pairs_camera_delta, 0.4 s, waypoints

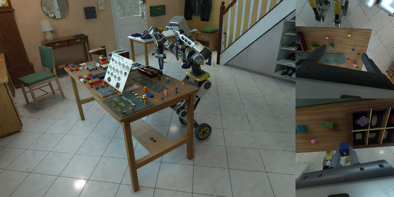R 135 -337 2172, 9 89 45, -66 -28 70, 26. L 285 -361 1900, 8 89 45, 37 39 -84, 110. Base. Camera 1609, -8 -89 -45

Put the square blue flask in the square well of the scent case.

R: position x=-46 y=-28 z=+39 rotation rx=+1.0 ry=+7.2 rz=+3.6 grip=-25 | L: position x=+0 y=+0 z=+0 | base forward=+0 left=+0 turn_left=+0.0
